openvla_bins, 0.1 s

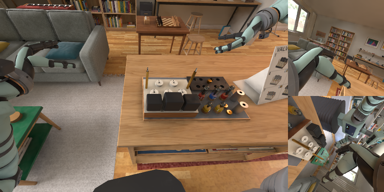R 284 -196 426, -75 1 67, -44 74 -50, 81, tips 13 -8 104, 18 86 105, 3 87 105. L -234 -119 326, 61 -36 70, 67 71 -22, 81, tips 13 10 103, 18 -89 104, 3 -89 105. Base. Camera 513, 3 -62 -78

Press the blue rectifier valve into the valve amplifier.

134 136 135 120 139 120 196 128 131 128 128 125 128 128 126 128 128 128 128 128 128 128 255 128 128 128 128 128 128 128 128 128 128 128 128
